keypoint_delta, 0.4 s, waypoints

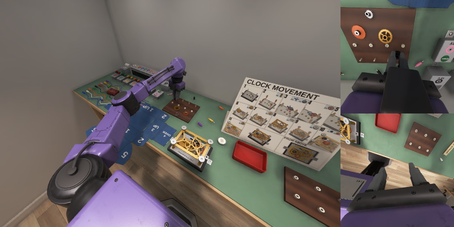R 379 223 60, 0 100 0, 100 0 -8, 62. L 40 475 604, 0 100 0, -72 0 70, 12. Base. Head 32 46. Camera 538, 0 72 69, 100 0 0

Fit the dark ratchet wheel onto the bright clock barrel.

R500500500 L507450414509500491492500508 B500500500
